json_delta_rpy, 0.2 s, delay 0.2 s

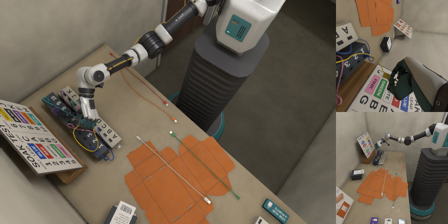R 735 -332 1053, 79 -17 -59, 18 98 -4, 0, tips 18 38 106, 19 52 108, 6 44 68, -10 42 60, -22 40 55. Base. Camera 876 83 2041, -39 -14 -91, -55 83 11

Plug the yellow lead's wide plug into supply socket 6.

{"arm": {"position": {"x": -0.6, "y": -1.3, "z": -2.1}, "middle": {"middle_x": 0.0, "middle_y": 1.0, "middle_z": -0.9}, "ring": {"ring_x": 0.1, "ring_y": 1.0, "ring_z": -0.8}, "little": {"little_x": -0.7, "little_y": 1.0, "little_z": -1.6}}}
